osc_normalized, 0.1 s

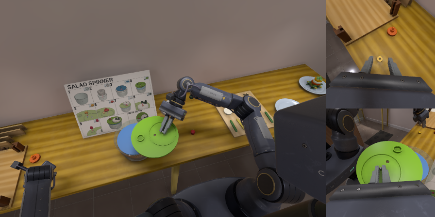R 397 118 192, -53 60 -60, 75 66 0, 8. L 385 686 80, 40 47 -79, 76 -65 0, 43. Base. Camera -1 212 840, 62 -15 -77, -26 -97 -2

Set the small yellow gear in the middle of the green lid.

[0.076, 0.127, -0.011, 0.000, 0.000, 0.000, 1.00, 0.000, 0.000, 0.000, 0.000, 0.000, 0.000, 0.21, 0.000, 0.000, 0.000]
